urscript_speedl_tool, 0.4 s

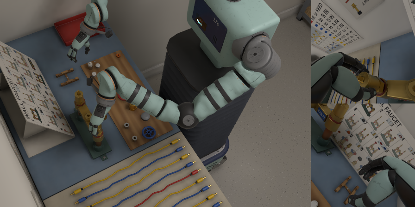R -180 1313 990, 0 100 -1, -76 -1 -65, 45, tips 12 10 104, 21 68 105, 5 68 105. L -89 1282 655, -1 100 0, 31 0 95, 28, tips 12 -17 104, 20 -58 105, 5 -58 105. Base. Camera 1458, 8 86 51, 100 -9 0

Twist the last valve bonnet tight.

speedl(in_tool([0.002, 0.000, -0.001, 0.00, 0.00, 0.00]), a=5) # right
rq_move(113) # right
set_thumb([0.000, 0.000, 0.000]) # right
set_index([0.000, 0.000, 0.000]) # right
set_middle([0.000, 0.000, 0.000]) # right
speedl(in_tool([-0.001, -0.001, 0.001, 0.00, 0.00, 1.79]), a=5) # left
rq_move(230) # left
set_thumb([0.012, -0.096, -0.049]) # left
set_index([-0.007, 0.050, -0.019]) # left
set_middle([-0.003, 0.047, -0.021]) # left
set_base([0.000, 0.000, 0.000])
